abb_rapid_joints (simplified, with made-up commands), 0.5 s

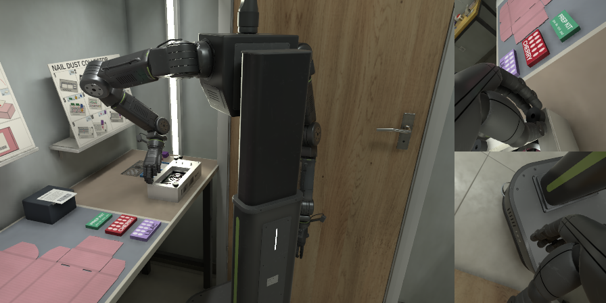R joints 1 22 -118 37 -31 -17 26, 0 -291 511, 28 -49 -82, -41 71 -57, 81, tips 13 -10 103, 18 89 104, 3 90 105, -11 90 102, -24 88 86. L joints 76 47 -131 112 82 -77 -144, 260 277 837, 0 0 -100, 83 -55 0, 13, tips 13 -26 104, 20 -52 105, 6 -53 105, -9 -35 47, -18 -35 43. Torso joints 830. Base. Camera -882 588 1400, 81 -46 -36, -48 -88 2
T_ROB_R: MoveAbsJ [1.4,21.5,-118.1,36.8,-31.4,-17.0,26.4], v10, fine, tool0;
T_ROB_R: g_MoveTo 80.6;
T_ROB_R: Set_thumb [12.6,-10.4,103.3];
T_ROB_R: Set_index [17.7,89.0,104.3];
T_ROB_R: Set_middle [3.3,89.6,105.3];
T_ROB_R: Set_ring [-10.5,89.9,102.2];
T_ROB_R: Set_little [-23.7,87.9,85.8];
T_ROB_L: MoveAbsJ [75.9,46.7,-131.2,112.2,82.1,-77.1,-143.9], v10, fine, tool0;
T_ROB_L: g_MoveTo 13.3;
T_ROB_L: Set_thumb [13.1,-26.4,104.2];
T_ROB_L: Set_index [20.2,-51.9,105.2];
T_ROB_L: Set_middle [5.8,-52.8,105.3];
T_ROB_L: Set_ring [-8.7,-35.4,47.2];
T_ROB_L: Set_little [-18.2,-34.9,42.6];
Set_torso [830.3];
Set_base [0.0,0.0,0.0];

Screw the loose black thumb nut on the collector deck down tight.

T_ROB_R: MoveAbsJ [1.7,21.9,-118.4,37.6,-30.8,-17.4,26.0], v10, fine, tool0;
T_ROB_R: Set_thumb [12.5,-10.3,103.3];
T_ROB_L: MoveAbsJ [73.2,56.9,-124.8,107.0,98.8,-66.7,-129.7], v100, fine, tool0;
T_ROB_L: g_MoveTo 20.0;
T_ROB_L: Set_thumb [13.0,-22.6,104.3];
T_ROB_L: Set_index [20.1,-55.8,105.4];
T_ROB_L: Set_middle [5.8,-56.8,105.4];
T_ROB_L: Set_ring [-8.8,-35.5,47.2];
T_ROB_L: Set_little [-17.9,-34.9,42.4];
Set_torso [829.3];
